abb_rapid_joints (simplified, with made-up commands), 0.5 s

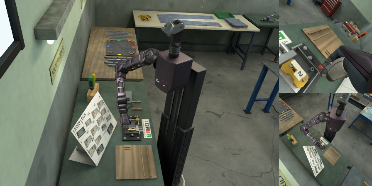R joints 26 53 -78 110 48 -31 -14, 303 -95 65, 0 0 -100, 31 95 0, 2, tips 13 29 104, 13 51 105, 6 38 54, -9 34 49, -18 34 44. Torso joints 927. Base. Camera 1017 941 1270, -50 -64 -58, -82 57 7
MoveAbsJ [25.9,52.9,-77.8,110.5,47.9,-31.0,-14.2], v10, fine, tool0;
g_MoveTo 2.1;
Set_thumb [12.8,29.4,104.0];
Set_index [13.1,50.7,104.9];
Set_middle [5.6,37.6,53.9];
Set_ring [-8.6,34.3,48.8];
Set_little [-18.2,34.5,44.2];
Set_torso [926.8];
Set_base [0.0,0.0,0.0];

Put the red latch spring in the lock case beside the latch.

MoveAbsJ [6.5,68.3,-70.1,112.8,35.6,-14.7,-3.9], v300, fine, tool0;
g_MoveTo 0.0;
Set_thumb [13.7,36.1,102.1];
Set_index [13.9,44.3,102.8];
Set_middle [5.5,37.6,53.8];
Set_ring [-8.8,34.5,48.6];
Set_little [-17.8,34.5,44.0];
Set_base [0.1,0.0,0.0];
